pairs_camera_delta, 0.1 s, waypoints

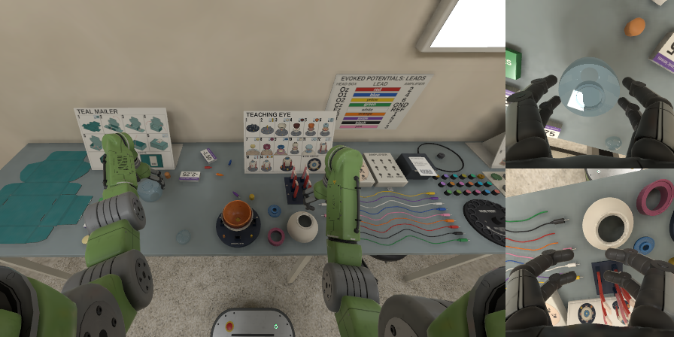R 249 141 740, 0 64 77, -99 -10 8, 40, tips 18 -28 131, 18 28 131, -18 28 131, -18 -28 131. L -449 83 856, 0 64 77, 92 -29 25, 97, tips 18 56 147, 18 -57 147, -18 -55 147, -18 56 147. Base. Head 0 50. Camera 784, 0 -64 -77

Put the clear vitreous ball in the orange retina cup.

R: position x=+0 y=+0 z=+0 rotation rx=+0.1 ry=-0.5 rz=-0.5 grip=+1 thumb thumb_x=+0 thumb_y=-1 thumb_z=+0 index index_x=+0 index_y=+0 index_z=+0 middle middle_x=+0 middle_y=+0 middle_z=+0 ring ring_x=+0 ring_y=+0 ring_z=+0 | L: position x=+0 y=+0 z=+0 rotation rx=+0.3 ry=+0.2 rz=-0.1 grip=-8 thumb thumb_x=+0 thumb_y=-4 thumb_z=+0 index index_x=+0 index_y=+5 index_z=+0 middle middle_x=+0 middle_y=+5 middle_z=+0 ring ring_x=+0 ring_y=-5 ring_z=+0 | base forward=+0 left=+0 turn_left=+0.0 | head pan=-0.1 tilt=+0.0
